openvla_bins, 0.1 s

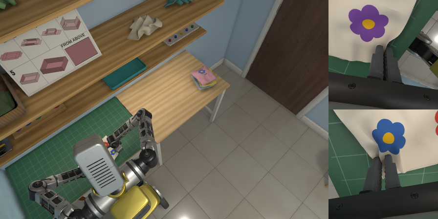R -355 310 1596, 0 49 87, -75 -58 32, 7. L -483 485 1500, 1 49 87, 82 49 -29, 3. Base. Camera 2303, -3 -50 -86

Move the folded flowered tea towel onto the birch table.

128 128 128 128 128 128 13 128 128 128 128 128 128 0 128 128 128
